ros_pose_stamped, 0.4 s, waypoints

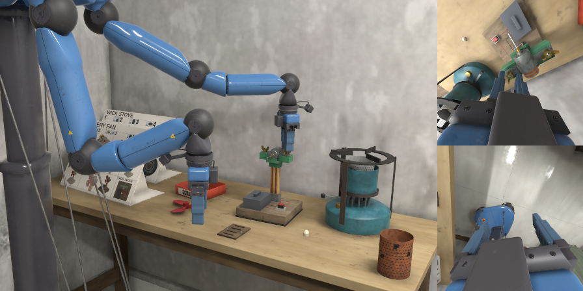R 444 -293 210, 0 0 -100, 0 -100 0, 94. L 711 261 244, 2 -1 -100, -30 95 -1, 24. Base. Camera 541 -1464 666, -4 97 -24, 100 4 0
right_pose: {position: {x: 0.4441, y: -0.2931, z: 0.2100}, orientation: {x: 1.000, y: 0.000, z: 0.001, w: 0.000}}
right_gripper: {position: 0.0940}
left_pose: {position: {x: 0.7114, y: 0.2612, z: 0.2442}, orientation: {x: -0.150, y: 0.989, z: -0.004, w: 0.007}}
left_gripper: {position: 0.0243}
base: {forward: 0.0000, left: 0.0000, turn_left: 0.000}

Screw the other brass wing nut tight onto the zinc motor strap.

right_pose: {position: {x: 0.4440, y: -0.2930, z: 0.2098}, orientation: {x: 1.000, y: 0.000, z: 0.001, w: 0.000}}
left_pose: {position: {x: 0.7111, y: 0.2615, z: 0.2539}, orientation: {x: -0.258, y: 0.966, z: -0.005, w: 0.007}}
